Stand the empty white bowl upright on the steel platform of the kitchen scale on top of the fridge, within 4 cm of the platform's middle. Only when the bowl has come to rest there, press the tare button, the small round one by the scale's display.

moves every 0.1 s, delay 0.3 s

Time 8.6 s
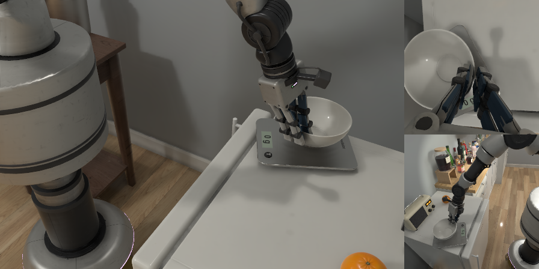C539 R553627411535594498430525433014e475509429

R500506500
R500505500
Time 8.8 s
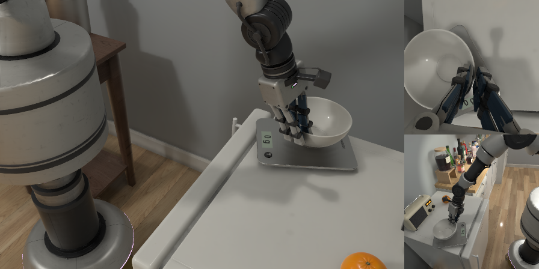C539 R553627411535594498430525433014e475509428

R500503500
R500502500500500499521
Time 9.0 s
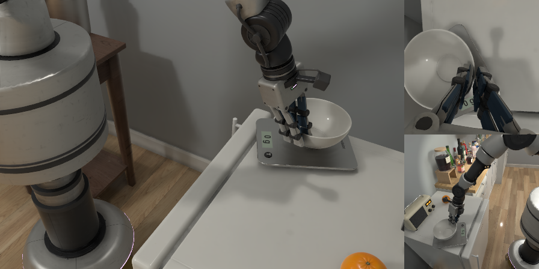C539 R553629411535594498430525433014e475510428

R500502500500500500500
hold
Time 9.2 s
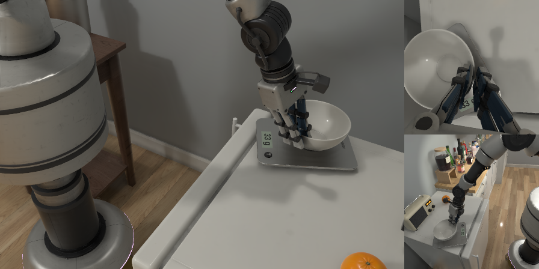C539 R553630411535594498430525433014e476510428

hold
hold
